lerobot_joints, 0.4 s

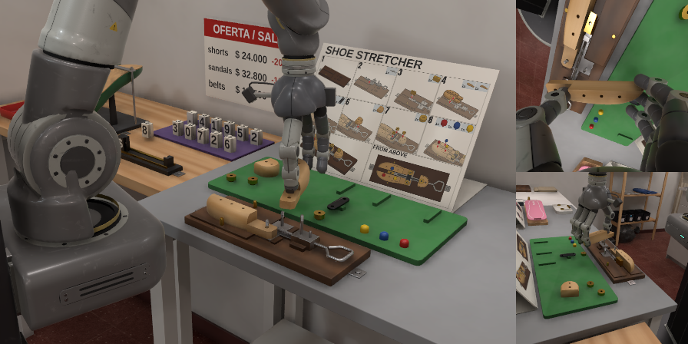R joints 4 16 17 118 -28 59 -33, 498 59 117, -3 -10 -99, 79 61 -8, 106, tips 0 -62 176, 30 60 178, 0 67 178, -30 56 179. Torso joints 744. Camera -159 -745 547, 53 75 -39, 82 -57 1
{"j1.pos": 3.8, "j2.pos": 15.9, "j3.pos": 16.5, "j4.pos": 117.9, "j5.pos": -28.3, "j6.pos": 58.6, "j7.pos": -33.1, "grip.pos": 70, "thumb_x.pos": 0.0, "thumb_y.pos": -62.4, "thumb_z.pos": 176.0, "index_x.pos": 30.3, "index_y.pos": 59.7, "index_z.pos": 177.8, "middle_x.pos": 0.0, "middle_y.pos": 67.0, "middle_z.pos": 177.8, "ring_x.pos": -30.3, "ring_y.pos": 56.3, "ring_z.pos": 178.5, "t1.pos": 744.2}

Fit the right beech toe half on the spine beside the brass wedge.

{"j1.pos": 3.9, "j2.pos": 10.7, "j3.pos": 24.6, "j4.pos": 126.7, "j5.pos": -28.3, "j6.pos": 51.4, "j7.pos": -61.8, "grip.pos": 60, "thumb_x.pos": 0.0, "thumb_y.pos": -53.7, "thumb_z.pos": 176.1, "index_x.pos": 30.3, "index_y.pos": 59.5, "index_z.pos": 178.8, "middle_x.pos": 0.0, "middle_y.pos": 52.4, "middle_z.pos": 178.8, "ring_x.pos": -30.3, "ring_y.pos": 56.2, "ring_z.pos": 178.7, "t1.pos": 744.2}
